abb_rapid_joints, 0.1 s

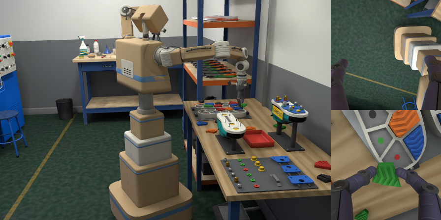R joints 105 44 -117 73 -75 14 87, 453 -422 94, 1 0 -100, 85 53 1, 31, tips 0 -24 146, 0 24 146. L joints -4 146 30 109 -82 58 -138, 286 372 385, 0 0 -100, 0 -100 0, 126, tips 0 75 146, 0 -74 147. Torso joints 488. Base. Camera -857 -1842 649, 46 84 -30, 87 -49 -2
T_ROB_R: MoveAbsJ [104.7,43.8,-117.4,72.6,-74.6,14.3,86.8], vmax, fine, tool0;
T_ROB_R: g_MoveTo 30.7;
T_ROB_R: Set_thumb [0.0,-23.6,146.1];
T_ROB_R: Set_index [0.0,23.6,146.4];
T_ROB_L: MoveAbsJ [-3.5,146.1,30.4,108.7,-82.3,58.2,-138.1], vmax, fine, tool0;
T_ROB_L: g_MoveTo 126.1;
T_ROB_L: Set_thumb [0.0,74.5,146.0];
T_ROB_L: Set_index [0.0,-74.0,146.5];
Set_torso [488.0];
Set_base [0.0,0.0,0.0];

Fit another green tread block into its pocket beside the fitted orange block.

T_ROB_R: MoveAbsJ [103.9,44.9,-116.4,78.5,-74.0,11.8,109.0], vmax, fine, tool0;
T_ROB_R: g_MoveTo 15.7;
T_ROB_R: Set_thumb [0.0,-14.8,143.7];
T_ROB_R: Set_index [0.0,10.8,142.4];
T_ROB_L: MoveAbsJ [-3.7,145.8,30.5,109.2,-82.0,57.8,-137.5], vmax, fine, tool0;
Set_torso [490.0];
